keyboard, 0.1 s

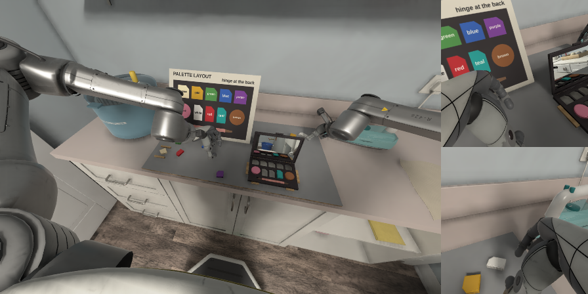R 430 472 517, -27 88 39, 83 2 55, 21, tips 15 25 122, 17 77 123, 7 47 80, -11 43 72. L -11 434 385, 43 89 -14, -32 0 -95, 24, tips 15 -22 122, 17 -79 124, 7 -47 80, -11 -43 71. Base. Head 11 47. Camera 524, 0 73 68, 100 0 0

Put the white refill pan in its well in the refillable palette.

R> f3 w7 e1 L> a17 r5 w5 e1
